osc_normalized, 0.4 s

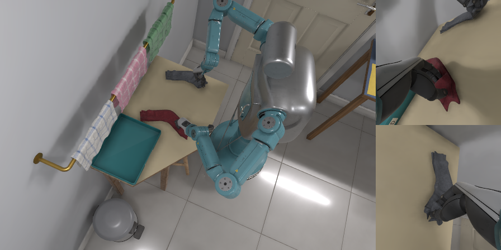R 378 -123 837, -32 28 -91, 68 -60 -42, 0, tips 15 35 125, 21 49 125, 4 49 125. L 436 171 818, 3 -3 -100, -75 66 -4, 30, tips 15 -27 124, 21 -73 125, 4 -71 125. Base. Camera 464 761 2213, -3 -41 -91, -99 -14 10

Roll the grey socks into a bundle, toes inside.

[0.034, -0.031, -0.001, 0.213, 0.249, 0.003, 1.00, 0.000, 0.000, 0.000, 0.000, 0.000, 0.000, 0.000, 0.000, 0.000, 0.000, 0.000, 0.000, 0.000, 0.000, 0.000, 0.36, 0.000, 0.000, 0.000, 0.000, 0.000, 0.000, 0.000, 0.000, 0.000, 0.000, 0.000, 0.000]
